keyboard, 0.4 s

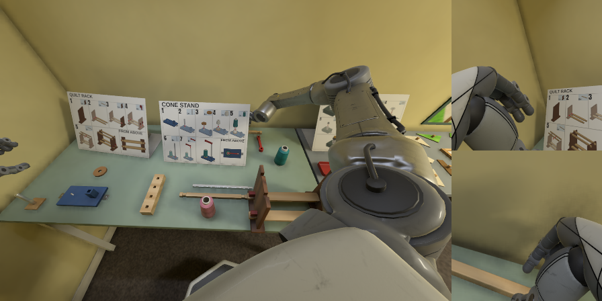R 95 590 742, -42 91 4, 10 0 100, 18, tips 15 27 134, 16 74 135, 7 47 80, -11 44 71. L -554 310 267, -7 73 68, 59 58 -56, 45, tips 14 -20 134, 25 -81 135, 7 -81 135, -11 -82 132. Base. Head -30 47. Camera 635, 0 73 68, 100 0 0

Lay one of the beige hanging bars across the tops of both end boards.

R> f23 x7 thumb 1 5 0 index 1 -2 0
